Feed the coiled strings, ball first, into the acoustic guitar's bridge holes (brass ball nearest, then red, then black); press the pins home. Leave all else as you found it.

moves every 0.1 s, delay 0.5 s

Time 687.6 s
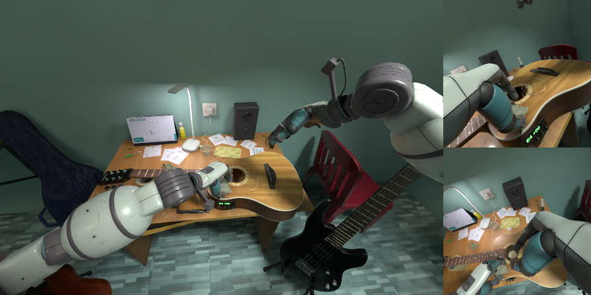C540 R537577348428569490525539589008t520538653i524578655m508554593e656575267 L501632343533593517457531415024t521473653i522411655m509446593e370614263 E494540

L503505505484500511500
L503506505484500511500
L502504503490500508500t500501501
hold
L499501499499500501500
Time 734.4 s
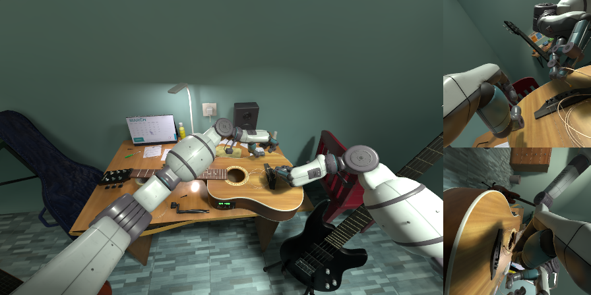C540 R552624357451551571420505440000t521550653i525564655m508556579e641619238 L549629387550586506414550491004t524460633i527424635m509446593e429612301 E494540

hold
hold
R499499500
hold
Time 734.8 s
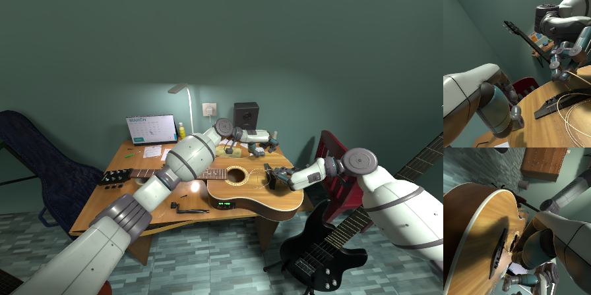C540 R552626357448546572424514436000t521550653i525564655m508556579e640620237 L549629387550586506414550491004t524460633i527424635m509446593e429612301 E494540

hold
hold
hold
R501503499
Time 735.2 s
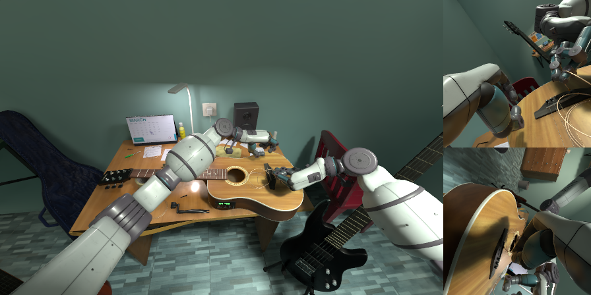C540 R552626357448546572424514437000t521550653i525564655m508556579e641620237 L549629387550586506414550491004t524460633i527424635m509446593e429612301 E494540

R502505499
hold
hold
hold
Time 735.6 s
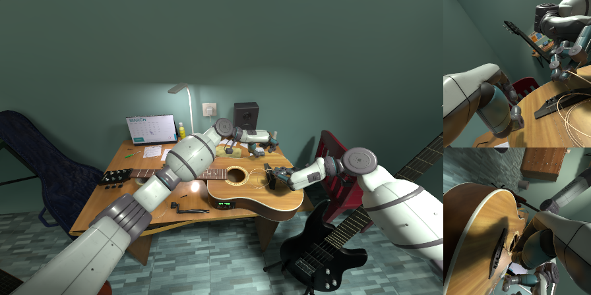C540 R552625357448546572424514437000t521550653i525564655m508556579e641620238 L549629387550586506414550491004t524460633i527424635m509446593e429612301 E494540

hold
R500501499
hold
R501501498
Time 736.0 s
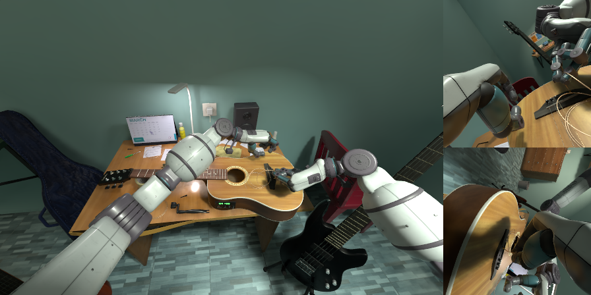C540 R552627356448546572424514436000t521550653i525564655m508556579e640620237 L549629387550586506414550491004t524460633i527424635m509446593e429612301 E494540

R501501498
hold
hold
hold
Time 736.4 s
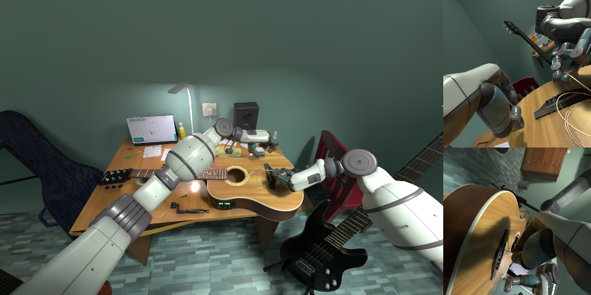C540 R552627356448546572424514437000t521550653i525564655m508556579e640620237 L549629387550586506414550491004t524460633i527424635m509446593e429612301 E494540

hold
R500503499
R500506499e501500497
R500505499e501500497
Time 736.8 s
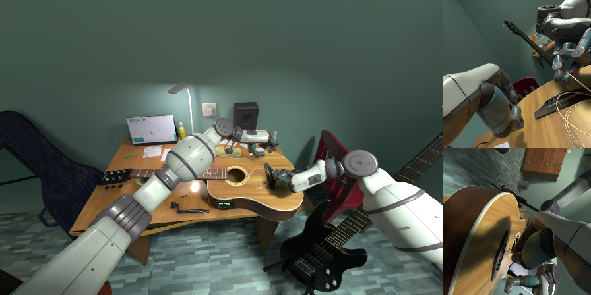C540 R552627356448546572424514437000t521550653i525564655m508556579e641620236 L549629387550586506414550491004t524460633i527424635m509446593e429612301 E494540

Re501500499
R500500500
hold
hold
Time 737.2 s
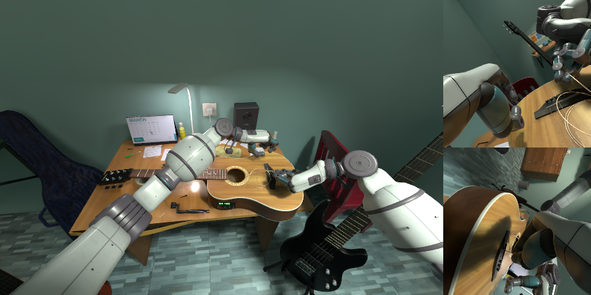C540 R552628355448546572424514437000t521550653i525564655m508556579e641620236 L549629387550586506414550491004t524460633i527424635m509446593e429612301 E494540

hold
hold
hold
hold
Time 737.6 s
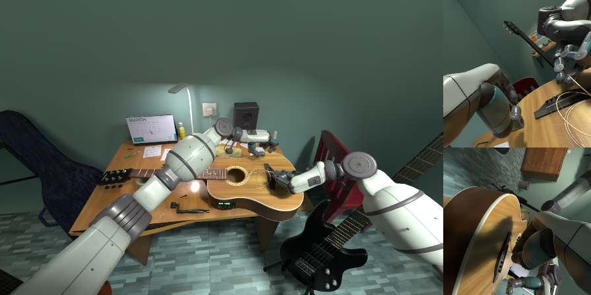C540 R552629355448546572424514437000t521550653i525564655m508556579e641620235 L549628387550586506414550491004t524460633i527424635m509446593e429612301 E494540

hold
hold
hold
hold
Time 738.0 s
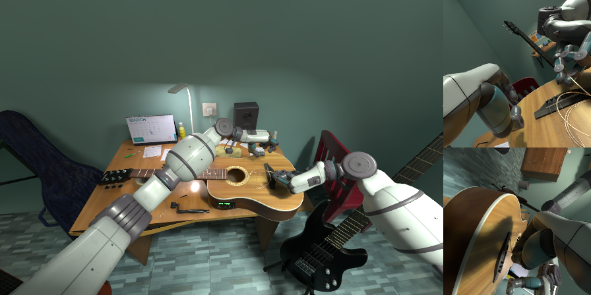C540 R552629355448546572424514437000t521550653i525564655m508556579e641620235 L549628387550586506414550491004t524460633i527424635m509446593e429612301 E494540

hold
hold
hold
hold
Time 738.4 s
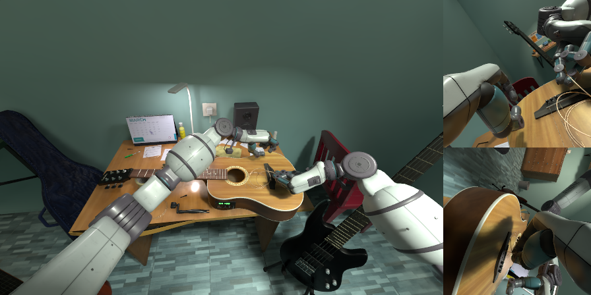C540 R552629355448546572424514437000t521550653i525564655m508556579e641620235 L549628387550586506414550491004t524460633i527424635m509446593e429612301 E494540

hold
hold
hold
hold
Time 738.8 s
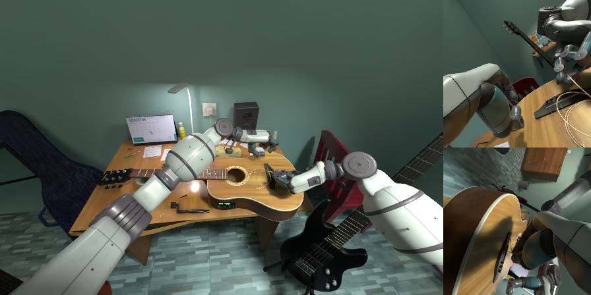C540 R552629355448546572424514437000t521550653i525564655m508556579e641620235 L549628387550586506414550491004t524460633i527424635m509446593e429612301 E494540

hold
hold
hold
hold
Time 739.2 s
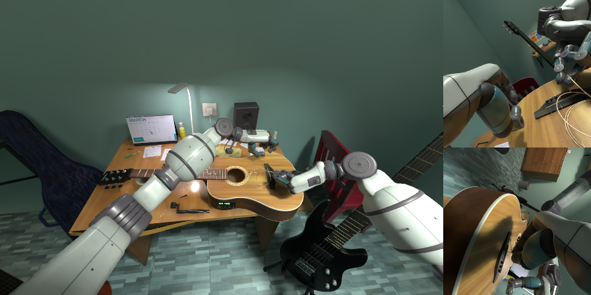C540 R552629355448546572424514437000t521550653i525564655m508556579e641620235 L549628387550586506414550491004t524460633i527424635m509446593e429612301 E494540

hold
hold
hold
hold
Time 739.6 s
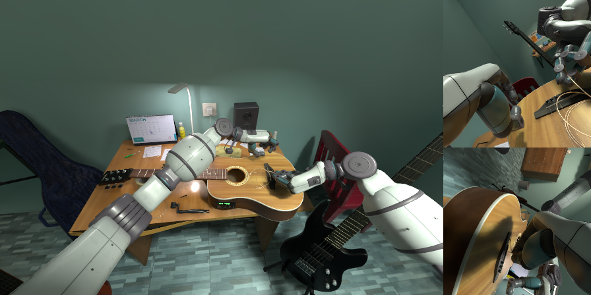C540 R552629355448546572424514437000t521550653i525564655m508556579e641620235 L549628387550586506414550491004t524460633i527424635m509446593e429612301 E494540

hold
hold
hold
hold
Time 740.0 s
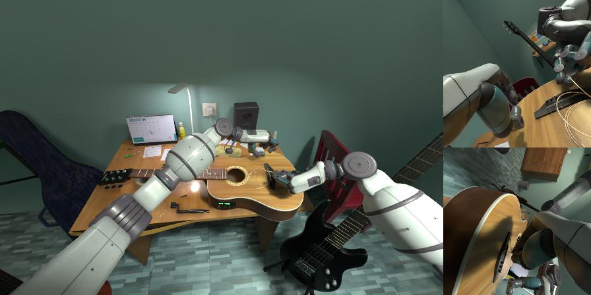C540 R552629355448546572424514437000t521550653i525564655m508556579e641620235 L549628387550586506414550491004t524460633i527424635m509446593e429612301 E494540

hold
hold
hold
hold
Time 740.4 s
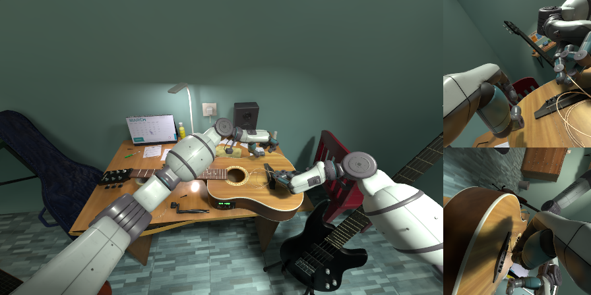C540 R552629355448546572424514437000t521550653i525564655m508556579e641620235 L549628387550586506414550491004t524460633i527424635m509446593e429612301 E494540

hold
hold
R497501499
R495502499
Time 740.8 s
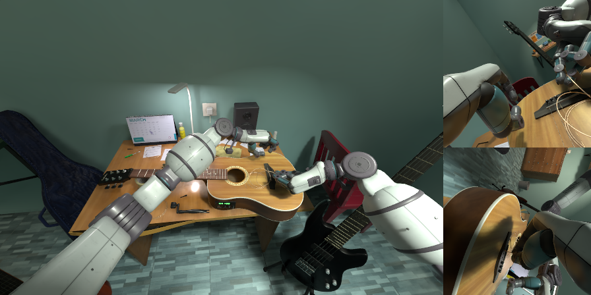C540 R552629355448546572424514437000t521550653i525564655m508556579e641620235 L549628387550586506414550491004t524460633i527424635m509446593e429612301 E494540

R495504499
R498505500
R501507500
R503508500
R504507500
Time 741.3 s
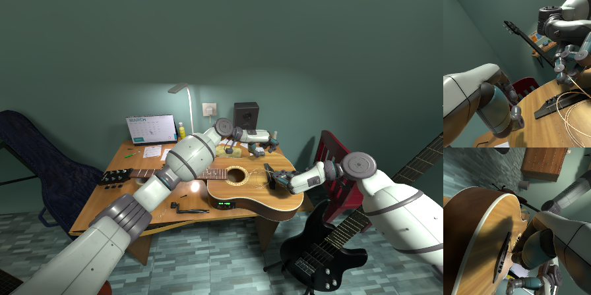C540 R552629355448546572424514437000t521550653i525564655m508556579e641620235 L549628387550586506414550491004t524460633i527424635m509446593e429612301 E494540

R505505500
R504502500
hold
hold
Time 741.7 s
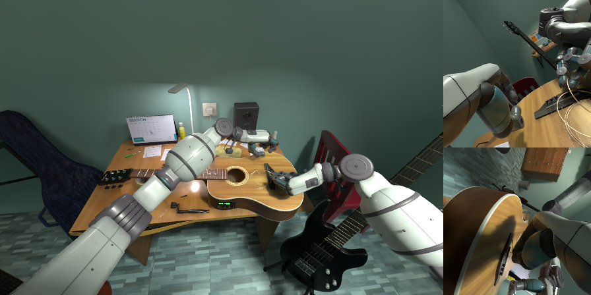C540 R551630355448546572424514437000t520550653i525564655m508556579e640621235 L549628387550586506414550491004t524460633i527424635m509446593e429612301 E494540

hold
hold
hold
hold
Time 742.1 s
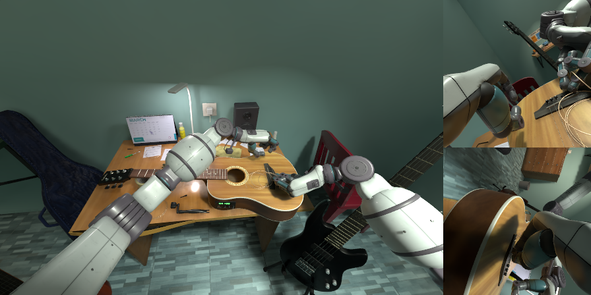C540 R553633355448546572424514436000t520550653i525564655m508556579e640621234 L549628387550586506414550491004t524460633i527424635m509446593e429612301 E494540

Rt502512496i502488495m500500501
Rt502503498i501497498m500499506
Rt501494500i499508500m500499511
Rt501490501i499511500m500501509
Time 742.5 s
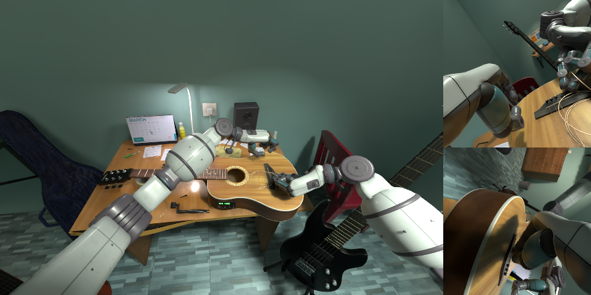C540 R553633355448546572424514437000t520550653i525564655m508556579e640621234 L549628387550586506414550491004t524460633i527424635m509446593e429612301 E494540

Rm500501508
R500499499m500500505
R504494493i499507501
R509488486
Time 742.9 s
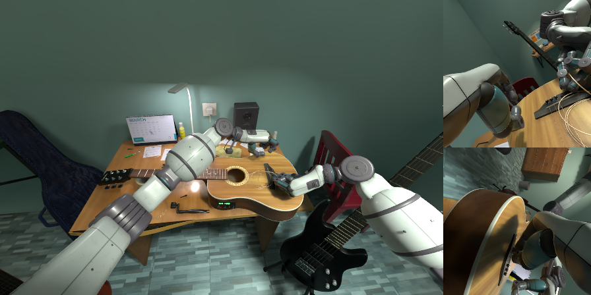C540 R553633355448546572424514437000t521550652i525565655m508555582e640621234 L549628387550586506414550491004t524460633i527424635m509446593e429612301 E494540

R512484482i499501501
R511484483i500499500
R507490490
R503496496
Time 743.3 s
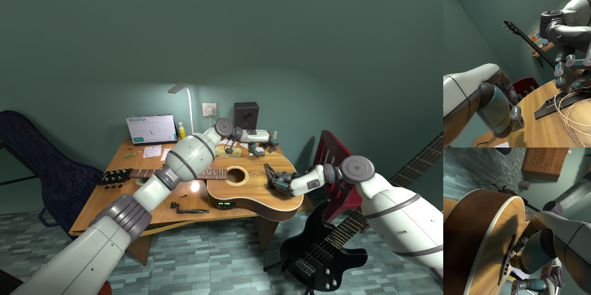C540 R553632355448546572424514437003t521541653i524574654m508555592e640621234 L549628387550586506414550491004t524460633i527424635m509446593e429612301 E494540

hold
hold
hold
R508486500499500500500 L495488496499497500500t500502500i499498500
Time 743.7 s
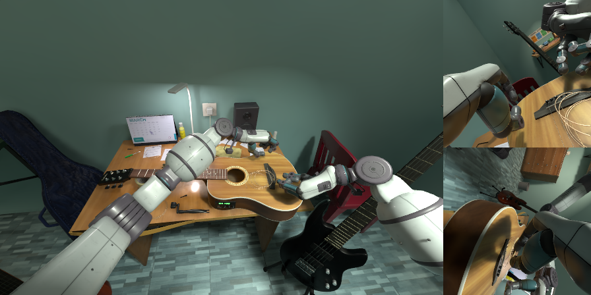C540 R557626348449546572424514437005t521541654i524576655m508555593e644618228 L549628387550586506414550491004t524460633i527424635m509446593e429612301 E494540

R515473501497502501500e511484503 L487478492498494501500
R517471502493506503500e512483502 L474479485497489502500i500498500
R513482502489509505500e508489500 L464491478496484502500
R511489503486511506500e506493499 L459500476496481502500
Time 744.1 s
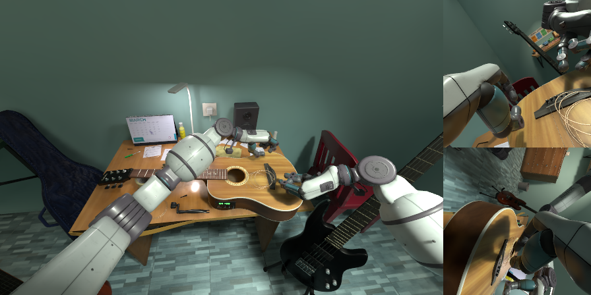C540 R558626348448546572424514437004t521540654i524576655m508555593e645617227 L549628387550586506414550491004t524460633i527424635m509446593e429612301 E494540

R511489505486512507500e506492499 L458500478496481502500
R512489505486513507500 L457500482495482502500
R513490505486513507500 L454501487495482502500
R512489504486512507500 L451500494496484503500
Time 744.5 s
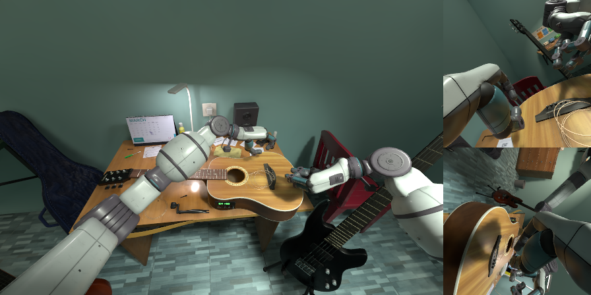C540 R562618348450549572422510439004t521540654i524576655m508555593e648613228 L544622384548587508414549483006t524461633i526423635m509446593e420612299 E494540

R512490504486512507500 L449500500496487502500
R512490505486512506500 L446500506496489502500
R512490505485512506500 L444501510497489502500
R512490505486512506500 L443500512497488502500
